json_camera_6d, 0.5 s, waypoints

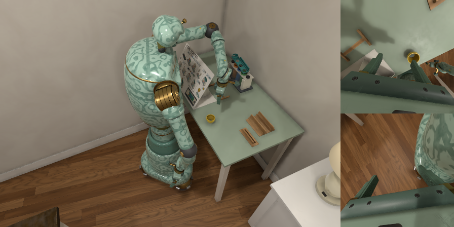R 16 459 1543, -32 67 67, 12 -67 73, 110. L 324 -100 1406, 9 64 77, -40 72 -56, 77. Base. Camera 1956, -8 -64 -77
{"right": {"position": [0.016, 0.459, 1.543], "rotation": [-0.938, -0.319, -0.134, 0.123, -0.669, 0.733], "gripper": 0.110}, "left": {"position": [0.324, -0.100, 1.406], "rotation": [0.911, 0.261, -0.319, -0.403, 0.724, -0.559], "gripper": 0.077}, "base": [0.000, 0.000, 0.000]}

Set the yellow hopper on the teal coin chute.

{"right": {"position": [0.016, 0.459, 1.543], "rotation": [-0.938, -0.319, -0.134, 0.123, -0.669, 0.733], "gripper": 0.110}, "left": {"position": [0.268, 0.010, 1.432], "rotation": [0.963, 0.146, -0.225, -0.256, 0.750, -0.610], "gripper": 0.077}, "base": [0.000, 0.000, 0.000]}
